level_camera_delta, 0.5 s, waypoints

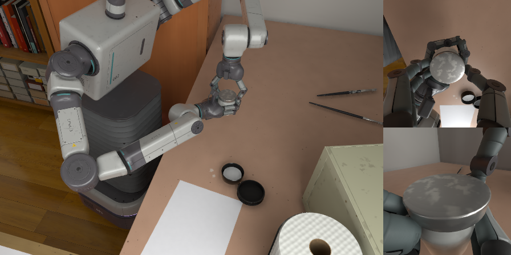R 177 825 949, 86 13 50, 51 -1 -86, 0, tips 0 -9 141, 12 2 141, -12 1 142. L 136 778 923, 0 100 0, 90 0 -43, 59, tips 0 40 146, 12 -37 147, -12 -35 147. Camera 1728, 1 71 70, 100 -1 0

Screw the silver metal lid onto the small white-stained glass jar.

R500500500500500500501t500522488i500491497m500488495 L500500500500500500478t500461486i500530492m500528491
